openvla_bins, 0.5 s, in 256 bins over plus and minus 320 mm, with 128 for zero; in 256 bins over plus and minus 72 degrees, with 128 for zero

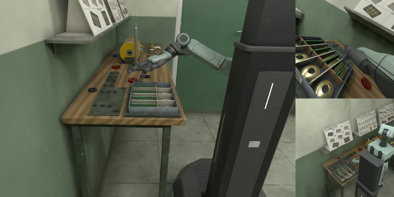R 24 -93 1034, -23 94 25, -91 -12 -39, 12, tips 69 124 88, 34 126 148, 6 184 122, -23 174 117. Base. Camera 407, 2 -90 -43

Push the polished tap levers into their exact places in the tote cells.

127 127 143 128 128 128 26 128 128 128 128 128 128 128 128 128 128 128 128 128 128 128
